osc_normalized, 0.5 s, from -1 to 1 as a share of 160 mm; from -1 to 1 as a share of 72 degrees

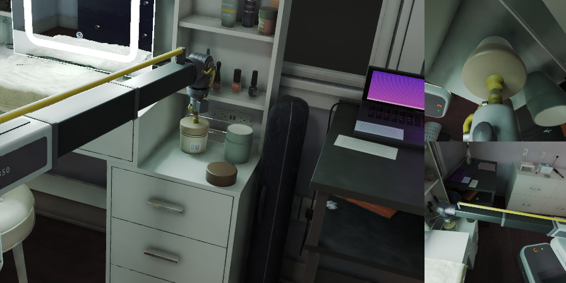R 410 973 89, 0 1 -100, 77 64 0, 0. Camera 541 -624 811, -4 90 -44, 99 9 9

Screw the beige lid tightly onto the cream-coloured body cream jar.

[-0.003, 0.002, -0.001, -0.001, 0.004, -0.758, 1.00]
